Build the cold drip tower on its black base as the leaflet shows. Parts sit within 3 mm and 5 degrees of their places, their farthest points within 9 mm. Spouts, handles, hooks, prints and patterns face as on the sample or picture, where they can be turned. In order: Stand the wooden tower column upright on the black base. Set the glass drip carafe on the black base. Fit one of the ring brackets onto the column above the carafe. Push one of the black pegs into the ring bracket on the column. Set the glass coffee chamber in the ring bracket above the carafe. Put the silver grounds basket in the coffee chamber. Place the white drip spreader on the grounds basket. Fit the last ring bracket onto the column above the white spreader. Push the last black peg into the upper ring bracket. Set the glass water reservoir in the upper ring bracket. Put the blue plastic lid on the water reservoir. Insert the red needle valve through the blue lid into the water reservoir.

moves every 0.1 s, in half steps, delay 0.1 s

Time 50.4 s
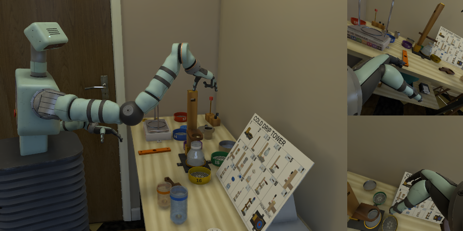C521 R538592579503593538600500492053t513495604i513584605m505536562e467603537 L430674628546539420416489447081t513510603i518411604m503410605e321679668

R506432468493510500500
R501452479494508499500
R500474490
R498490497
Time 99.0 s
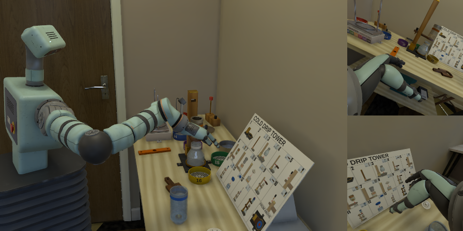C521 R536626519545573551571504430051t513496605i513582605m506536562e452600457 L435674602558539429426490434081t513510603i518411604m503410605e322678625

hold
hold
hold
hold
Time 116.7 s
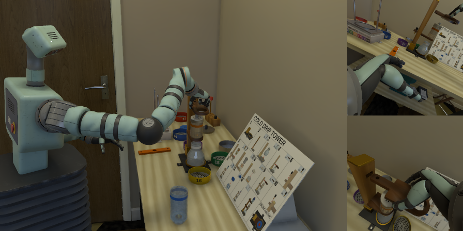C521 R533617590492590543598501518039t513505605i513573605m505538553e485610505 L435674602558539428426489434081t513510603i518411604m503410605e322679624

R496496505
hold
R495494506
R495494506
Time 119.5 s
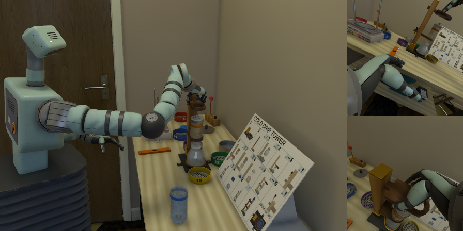C521 R531617603492590543598500518039t513505605i513573605m505538553e486609517 L436674602558539428426489434081t513510603i518411604m503410605e322679624

R496496508
R494496509
R496496511
R496496511
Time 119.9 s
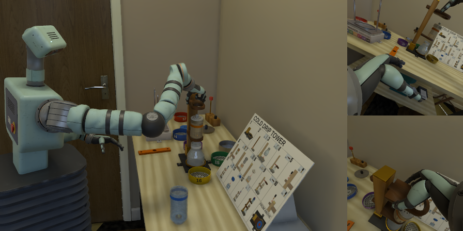C521 R530617605492590543598500518039t513505605i513573605m505538553e486609519 L436674602558539428426489434081t513510603i518411604m503410605e322679624

R496496511
R494496509
R495496506
hold
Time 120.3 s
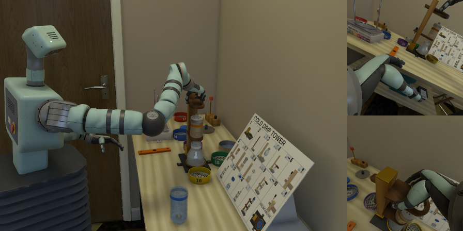C521 R530617608492590543598501518039t513505605i513573605m505538553e486609521 L436674602558539428426489434081t513510603i518411604m503410605e322679624

hold
Rt501514499i500487499
Rt500505500i500495500
R497494500t500499500i500501500
Rt500499500
Rt501498500i501502500
R496492498t501498500i501502500
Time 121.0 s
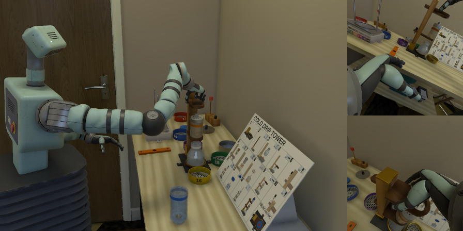C521 R530616608492590543598500518041t512503605i512575605m505538553e486609521 L436674602558539428426489434081t513510603i518411604m503410605e322679624

R498478491t501494500i501506500m500500501
R501466484t500493500i500508500m500499504
R499462483m500498506
R499464486m500499506
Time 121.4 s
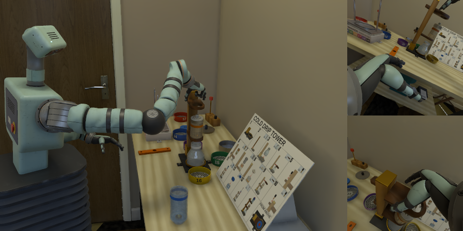C521 R530613606492590543598500518050t513497605i513581605m505538554e487607520 L436674602558539428426489434081t513510603i518411604m503410605e322679624

R500476490m500500505
hold
Rm500500502
hold
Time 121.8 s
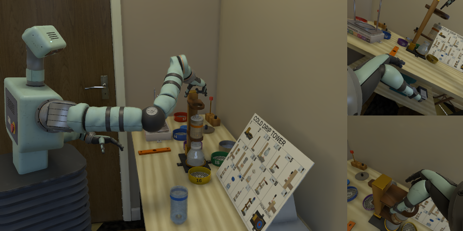C521 R531608604492590543598500518053t513495605i513584605m505537561e487604519 L435674602558539428426489434081t513510603i518411604m503410605e322679624

R499494498m500500501
R505480484499502498500
R513462467499504498500
R521444451496504498500
R528432438493504498500
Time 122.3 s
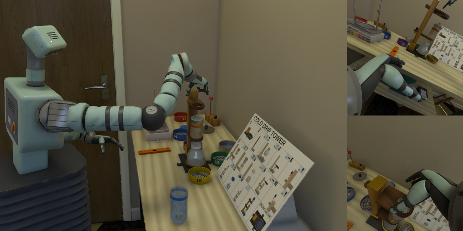C521 R532606602493590543599500517053t513495605i513584605m505536562e487602518 L436674602558539428426489434081t513510603i518411604m503410605e322679624

R529426433493506498500
R529426433494506499500
R530426434494506499500
R528432441493506498500
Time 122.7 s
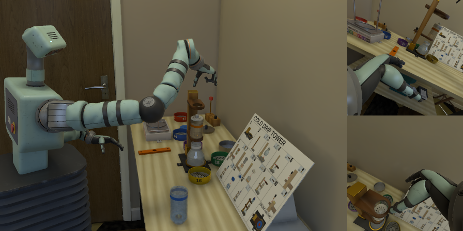C521 R540590586495592539599500513053t513495605i513584605m505536562e486593514 L436674602558539428426489434081t513510603i518411604m503410605e322679624

R522446453493504498500
R513462467494504499500
R505478484
R499490496
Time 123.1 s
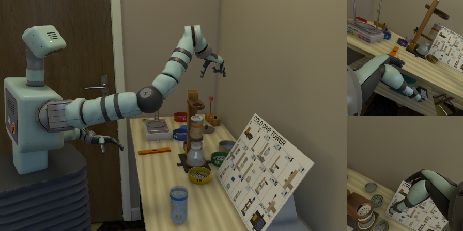C521 R545579576497593536600500510053t513495605i513584605m505536562e485585515 L436674602558539428426489434081t513510603i518411604m503410605e322679624

hold
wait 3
R496496501
R494496502
hold
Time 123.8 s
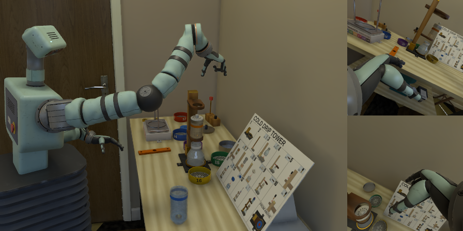C521 R546578575497594535600500509053t513495605i513584605m505536562e485584515 L436674602558539428426489434081t513510603i518411604m503410605e322679624

hold
hold
B502501502
B509504509
B519509519
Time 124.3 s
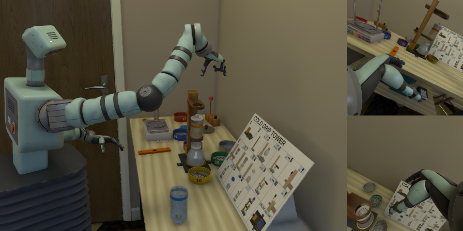C521 R545578575497594535600500509053t513495605i513584605m505536562e485584516 L435674602558539429426489434081t513510603i518411604m503410605e322679624

B529514530
B537518539
B544522546
B550526552
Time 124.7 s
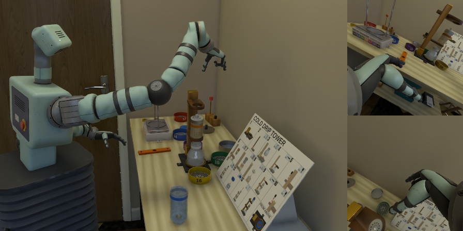C521 R549578602494594535598500518053t513495605i513584605m505536562e494584538 L438674619564539434432490428081t513510603i518411604m503410605e323679632

B555528557
B558530561
B559531562
B558530561
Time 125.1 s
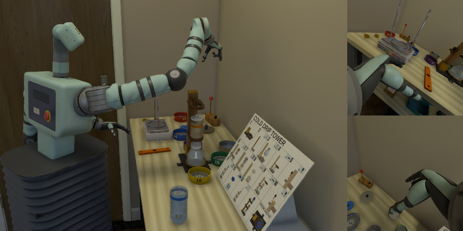C521 R552578657488594533594500534053t513495605i513584605m505536562e508584584 L439674655574539446445489417081t513510603i518411604m503410605e323679647

B555529559
B552527555
B547524549
B540520541
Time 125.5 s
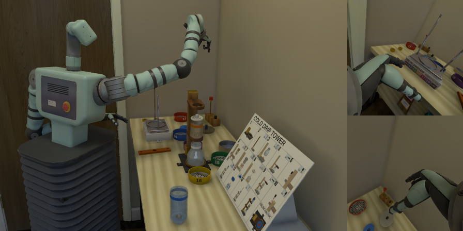C521 R543578715483594530586500550053t513495605i513584605m505536562e514584634 L432675692583539460461489409081t513510603i518411604m503410605e320679663

B532516533
B523511524
L500496493 B513506514
hold
